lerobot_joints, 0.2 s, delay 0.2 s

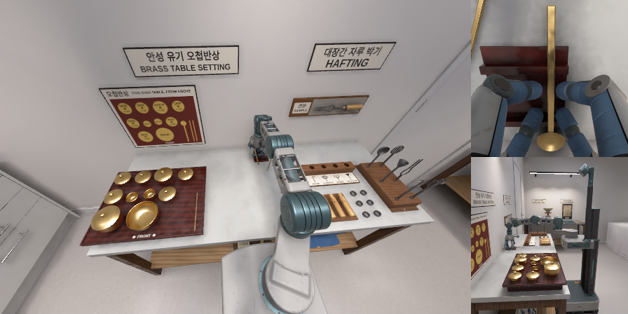R joints 25 -27 76 34 0 67 -43, 768 -57 24, 5 0 -100, 71 70 4, 31, tips 0 -25 158, 24 0 158, 0 24 158, -25 0 158. Torso joints 589. Base. Camera 20 155 782, 69 -6 -72, -9 -100 0
{"j1.pos": 25.2, "j2.pos": -26.6, "j3.pos": 76.3, "j4.pos": 33.5, "j5.pos": -0.1, "j6.pos": 67.5, "j7.pos": -43.2, "grip.pos": 19, "thumb_x.pos": 0.0, "thumb_y.pos": -25.3, "thumb_z.pos": 158.0, "index_x.pos": 24.2, "index_y.pos": 0.0, "index_z.pos": 157.8, "middle_x.pos": 0.0, "middle_y.pos": 24.3, "middle_z.pos": 157.8, "ring_x.pos": -24.7, "ring_y.pos": 0.0, "ring_z.pos": 157.8, "t1.pos": 589.2, "forward.pos": 0.0, "left.pos": 0.0, "turn_left.pos": 0.0}

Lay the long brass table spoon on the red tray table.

{"j1.pos": 25.2, "j2.pos": -26.7, "j3.pos": 76.5, "j4.pos": 33.6, "j5.pos": 0.0, "j6.pos": 67.1, "j7.pos": -43.2, "grip.pos": 10, "thumb_x.pos": 0.0, "thumb_y.pos": -16.0, "thumb_z.pos": 157.8, "index_x.pos": 18.1, "index_y.pos": 0.0, "index_z.pos": 157.8, "middle_x.pos": 0.0, "middle_y.pos": 15.3, "middle_z.pos": 157.8, "ring_x.pos": -15.7, "ring_y.pos": 0.0, "ring_z.pos": 157.8, "t1.pos": 589.1, "forward.pos": 0.0, "left.pos": 0.0, "turn_left.pos": 0.0}
